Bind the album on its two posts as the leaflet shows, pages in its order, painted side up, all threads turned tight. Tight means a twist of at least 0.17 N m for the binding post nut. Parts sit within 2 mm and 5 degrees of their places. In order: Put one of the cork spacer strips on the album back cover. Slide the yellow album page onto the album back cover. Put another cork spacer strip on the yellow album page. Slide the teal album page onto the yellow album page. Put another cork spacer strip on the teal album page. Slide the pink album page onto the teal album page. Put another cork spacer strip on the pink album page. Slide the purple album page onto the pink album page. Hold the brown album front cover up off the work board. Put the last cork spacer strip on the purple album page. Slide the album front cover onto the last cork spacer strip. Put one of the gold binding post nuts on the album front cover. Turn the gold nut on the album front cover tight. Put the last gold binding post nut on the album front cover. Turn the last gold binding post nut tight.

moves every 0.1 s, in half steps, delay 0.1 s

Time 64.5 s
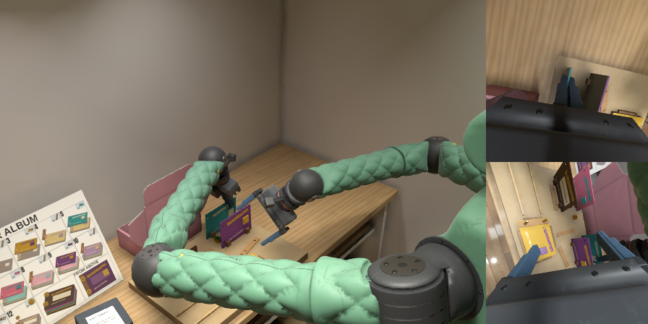C530 R500729556432572516444436552110e646702606 L484752616521594528573504432002e449697475

L500466500
L500440500
R504496498 L502420500
L506408495500500500500
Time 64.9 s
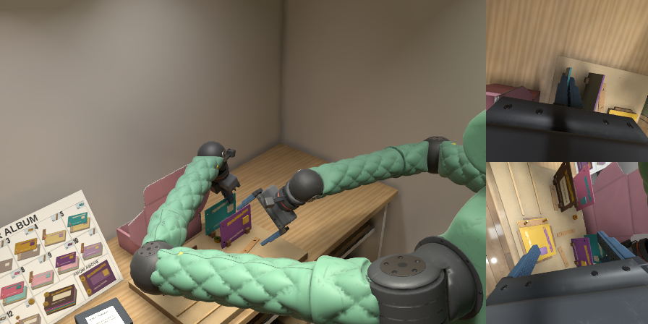C530 R500729556432572516444436552110e646702606 L483745616521594528573503432002e448695475

L511410487495500494500
L514426476489500491500
L517444468484500486500
L523462455480500480500
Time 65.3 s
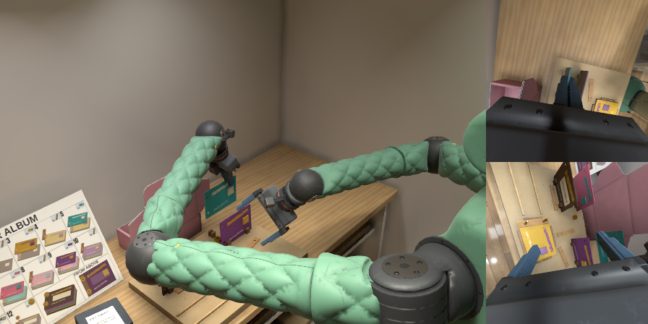C530 R500729556432572516444436552110e646702606 L484728613524594525573499432002e447688475

L526478447477500476500
L528494443475500475500
L528502441475500473500
L530510438473500473500
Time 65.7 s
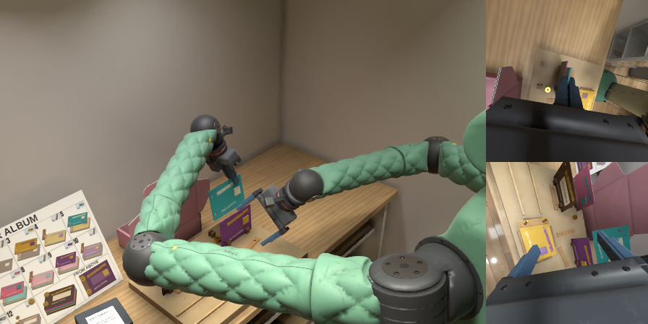C530 R500729556432572516444436552110e646702606 L489723603539591510572477434002e445688473

L530512440473502473500
L530514442475502473500e503528494
L528514441475500473500
L526512443475500475500
